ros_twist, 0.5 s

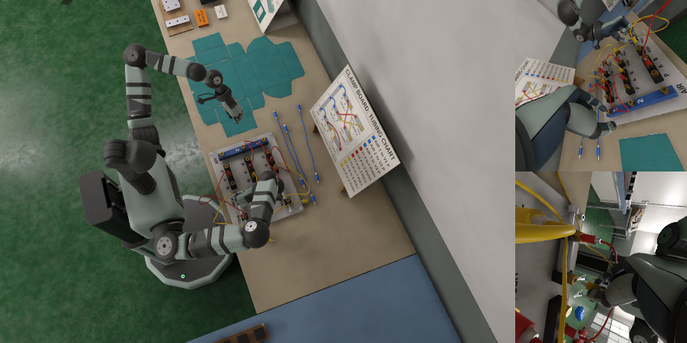R 336 -56 899, -34 62 -71, -88 -48 0, 3, tips 14 28 104, 13 50 105, 6 37 55, -8 35 49. L 421 228 987, -1 0 -100, -45 89 0, 13, tips 12 -22 104, 13 -57 106, 6 -37 62, -8 -34 55. Base. Camera 323 -523 2408, 8 33 -94, 94 -33 -4

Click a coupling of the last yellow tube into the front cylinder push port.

right_twist: {linear: {x: 0.003, y: -0.003, z: -0.018}, angular: {x: 0.11, y: 0.15, z: 0.00}}
right_gripper: {position: 0.000}
right_thumb: {thumb_x: 0.000, thumb_y: 0.000, thumb_z: 0.000}
right_index: {index_x: 0.000, index_y: 0.000, index_z: 0.000}
right_middle: {middle_x: 0.000, middle_y: 0.000, middle_z: 0.000}
right_ring: {ring_x: 0.000, ring_y: 0.000, ring_z: 0.000}
left_twist: {linear: {x: 0.000, y: 0.000, z: 0.000}, angular: {x: 0.00, y: 0.00, z: 0.00}}
left_gripper: {position: 0.013}
left_thumb: {thumb_x: 0.000, thumb_y: 0.000, thumb_z: 0.000}
left_index: {index_x: 0.000, index_y: 0.000, index_z: 0.000}
left_middle: {middle_x: 0.000, middle_y: 0.000, middle_z: 0.000}
left_ring: {ring_x: 0.000, ring_y: 0.000, ring_z: 0.000}
cmd_vel: {linear: {x: 0.000, y: 0.000}, angular: {z: 0.000}}
